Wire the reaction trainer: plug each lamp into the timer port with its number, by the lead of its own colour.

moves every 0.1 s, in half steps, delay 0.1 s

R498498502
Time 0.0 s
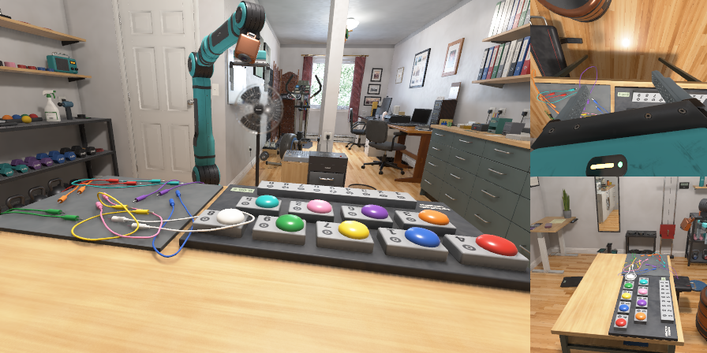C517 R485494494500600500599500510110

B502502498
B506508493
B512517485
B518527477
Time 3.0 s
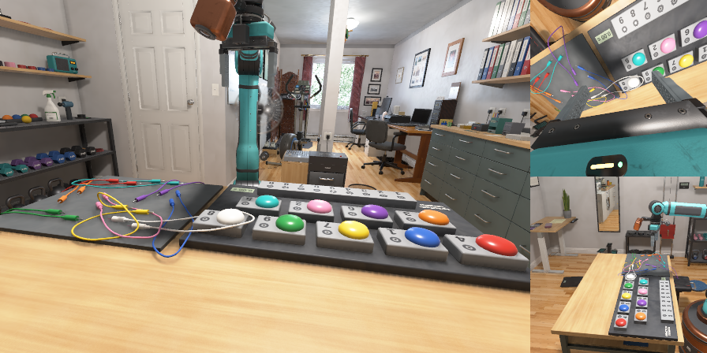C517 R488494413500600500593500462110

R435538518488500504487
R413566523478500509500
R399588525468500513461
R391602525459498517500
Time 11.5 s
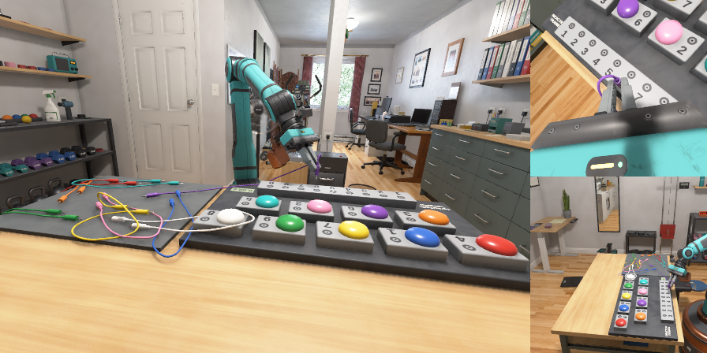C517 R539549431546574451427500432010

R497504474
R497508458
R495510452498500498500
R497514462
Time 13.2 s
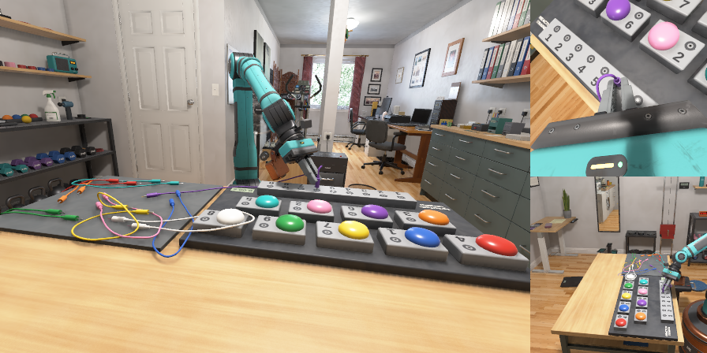C517 R538556422547573450427500432010

R502520500
R502520500
R502516500502500502500
hold
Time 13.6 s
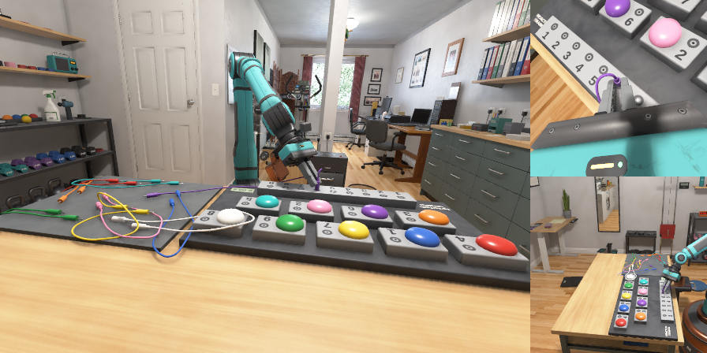C517 R539558422547572450427500432010

hold
R500504500
R500498502
R500496502
hold
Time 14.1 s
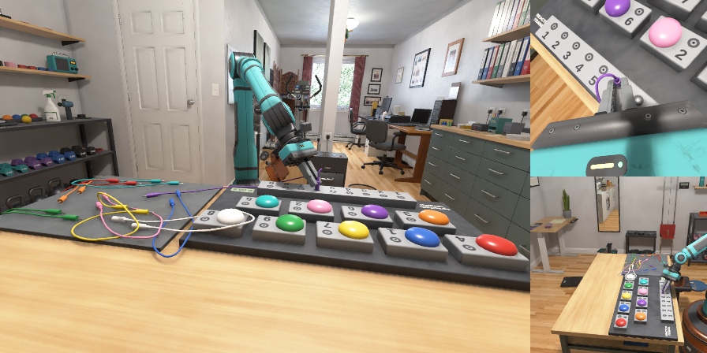C517 R539558422547573451427501432010

hold
R500498502500500500514
hold
R496490508
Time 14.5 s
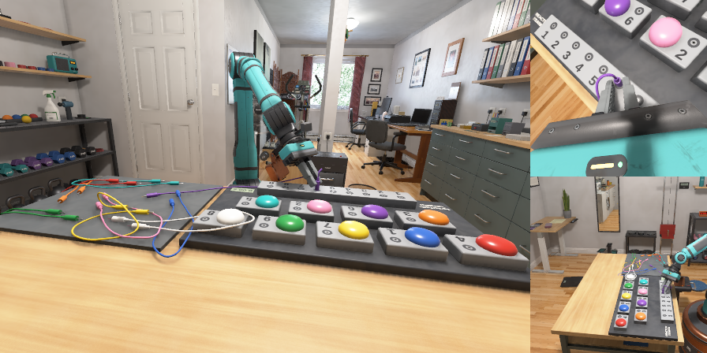C517 R539558422547573451427501432024

R488476514
R483446521
R477418523500498502500
R471386517504494506500
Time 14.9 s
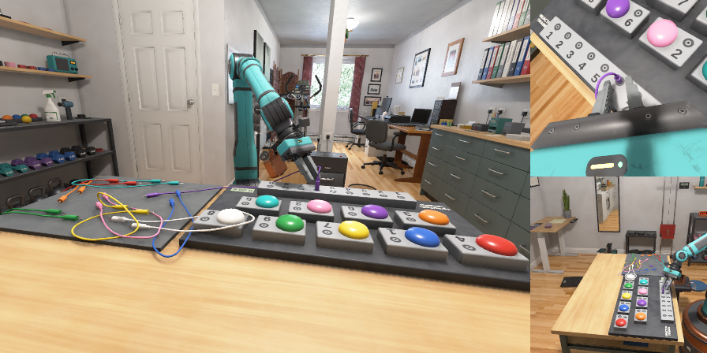C517 R536551424547574451427501431024

R456374509510486512500
R420394500519476521500
R384432496527466531500
R356474494531458541500
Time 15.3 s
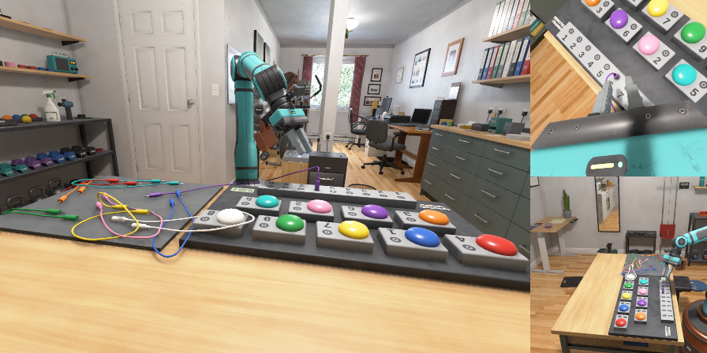C517 R525533425544582463436500423024

R344498495534452549500
R344510495534448557500
R346514495530446563500
R348514495526444569500
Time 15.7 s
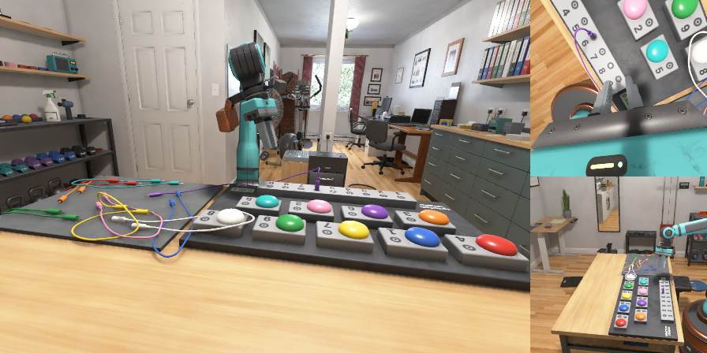C517 R499534424523597490461500408024

R348514495520442573500
R348514495514440576500
R350514495508440576500
R350512495502442576500
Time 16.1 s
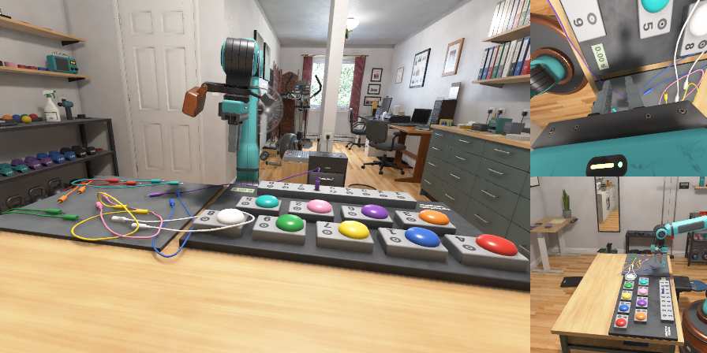C517 R473536423482598501494500400024

R348512495494442574500
R346512493488444570500
R344516493484446567500
R346530493482450561500
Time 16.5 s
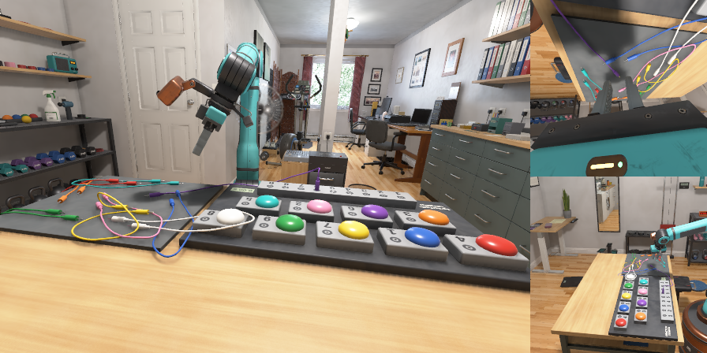C517 R447538421447583485526499404024

R356546494482456553500
R384566496483464541500
R416576497485474530500
R452570499491484518500
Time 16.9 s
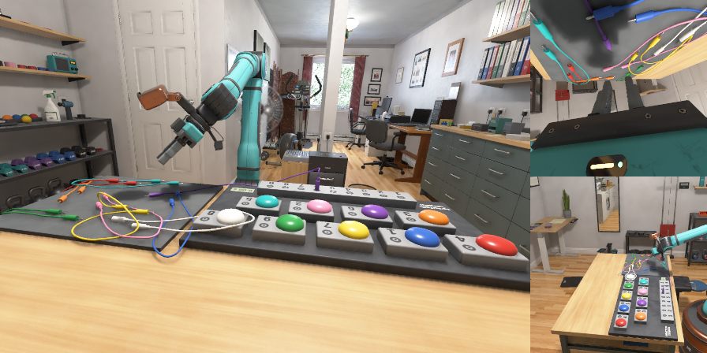C517 R426547420433565465547500412024

R476556501
R492532502498496502500
hold
hold
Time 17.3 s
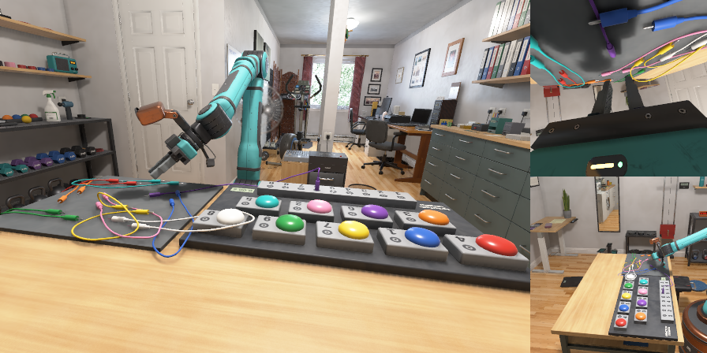C517 R423555420432562461550500413024

hold
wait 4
R502512502
R502528504
R504552506500502500500
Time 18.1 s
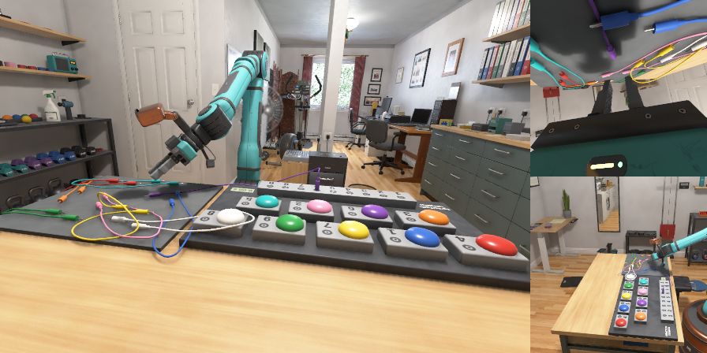C517 R423556420432562461550500413024

R504564506
R504562504
R502548502500502500500
R500526502
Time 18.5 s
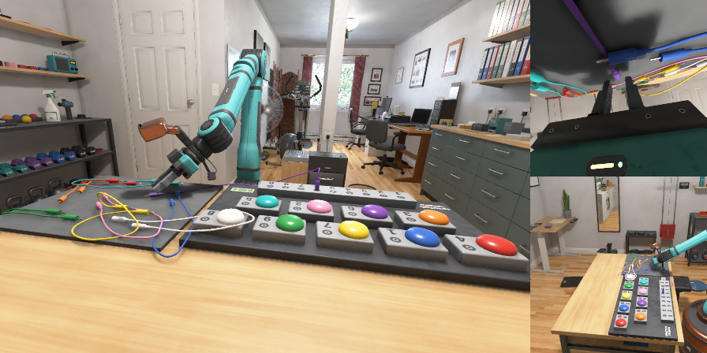C517 R423567421431562461549500413024

R500510502
hold
hold
R500498502500500500476
hold
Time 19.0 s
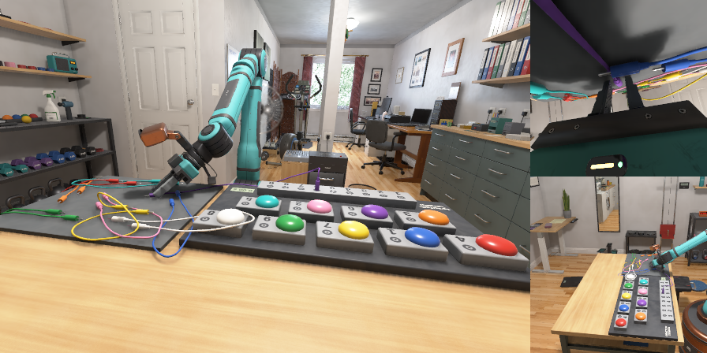C517 R423568421431562462549500413024

hold
hold
hold
hold
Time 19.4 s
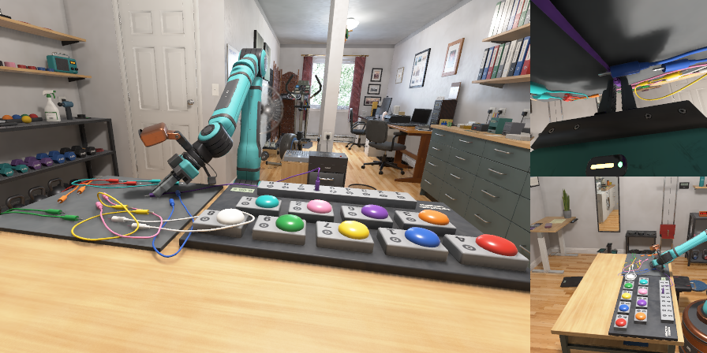C517 R423568421431562462549500413010

R506486500
R512470498500498498500
R528444491504496494500
R548424485508492488500
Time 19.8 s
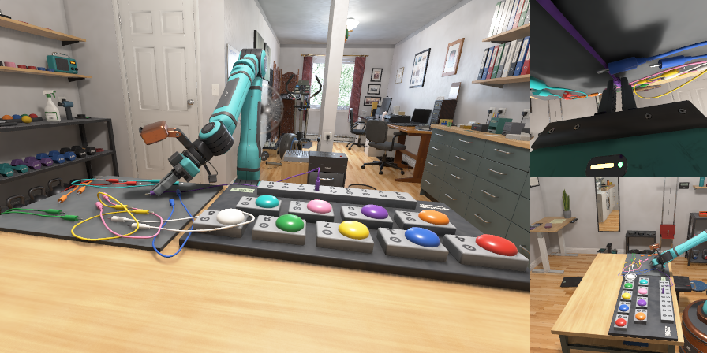C517 R425564420432563461549500413010

R581414473515486478500
R613416463521482467500
R641436452529476457500
R656458447535472451500
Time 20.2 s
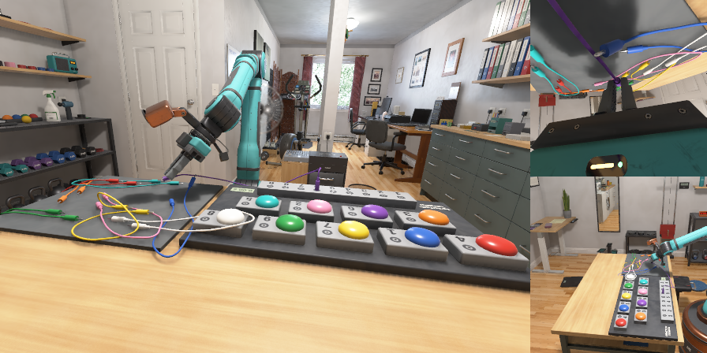C517 R441551415446576464557501418010

R662476445538468449500
R664484447544466447500
R662486447548466448500
R660488447552466448500
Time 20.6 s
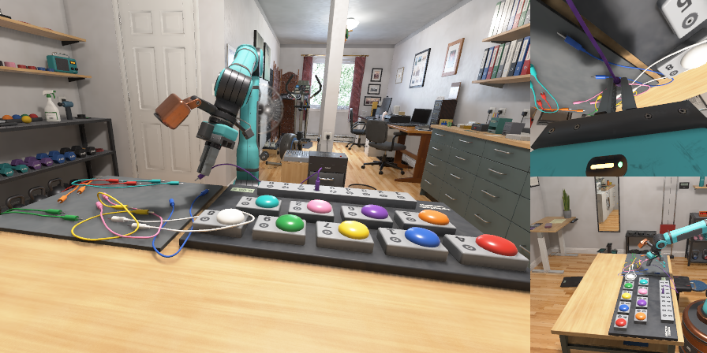C517 R468548406477595478571501430010

R656488447555466452500
R657486449557466454500
R655486449559466458500
R655486449559468462500
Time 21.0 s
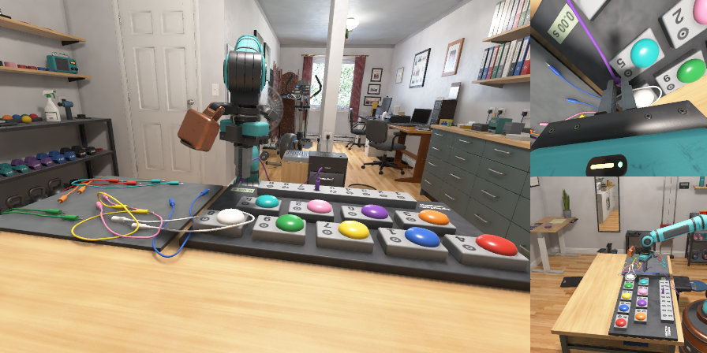C517 R494545396504600508584501446010

R655488449559470466500
R657488449557472470500
R657490449553474476500
R653494449547476481500
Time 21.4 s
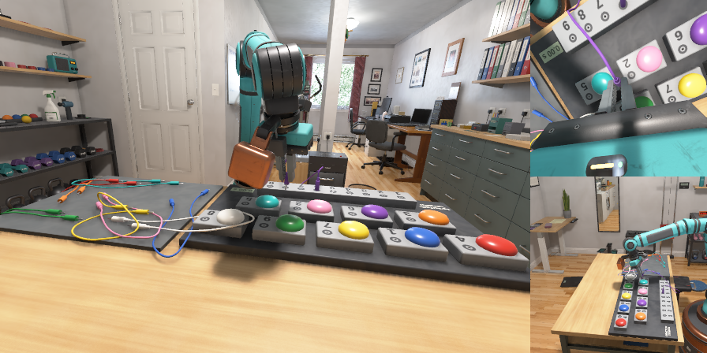C517 R521543387517590541592500462005

R637508454538482487500
R615524462528488489500
R577534476516494494500
R544534487
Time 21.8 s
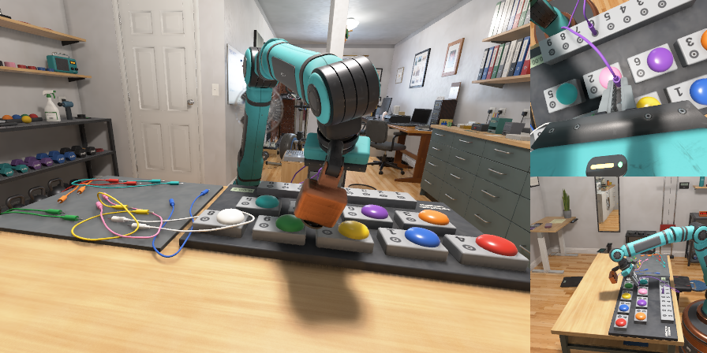C517 R542546380518579558596500471010

R518522495
hold
R500502502
hold
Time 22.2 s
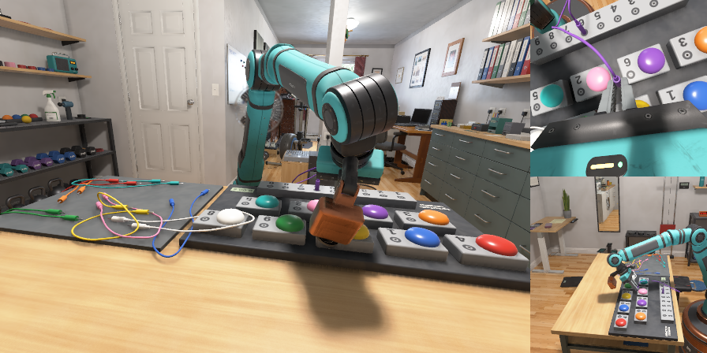C517 R544549379518579559596500471010

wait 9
R510502508504500500500
R522506515508500498500
R537512521514500496500
R541514523514500496500
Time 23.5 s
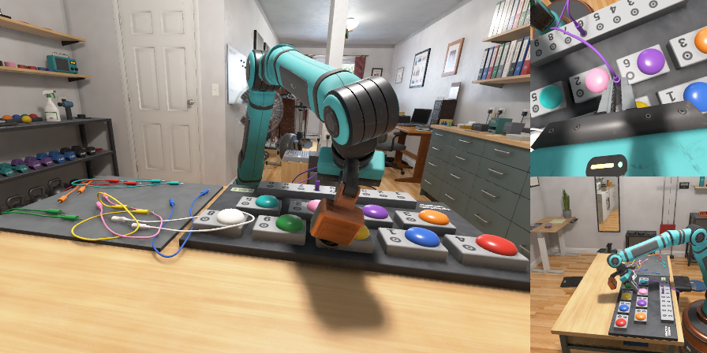C517 R546551381519577561596500471010

R533518519510500496500
R520518511506500498500
R508518506
R502514502
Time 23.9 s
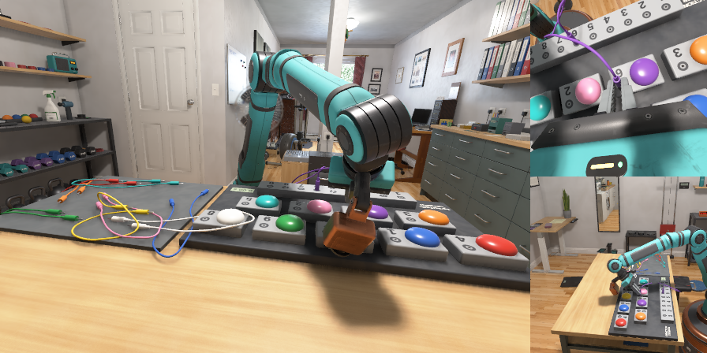C517 R551554383520573565596500471010

R500510500
R498506500
hold
R498502500
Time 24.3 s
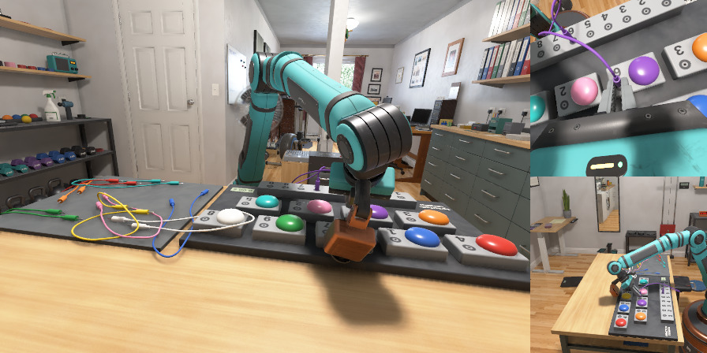C517 R552556383520573566596500471010

R498502500
R498504498
hold
hold
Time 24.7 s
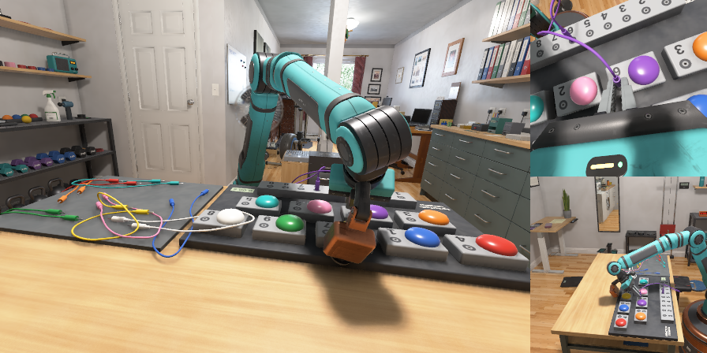C517 R552557383520572566596500471010

hold
R498506500
R498512500
R498520502
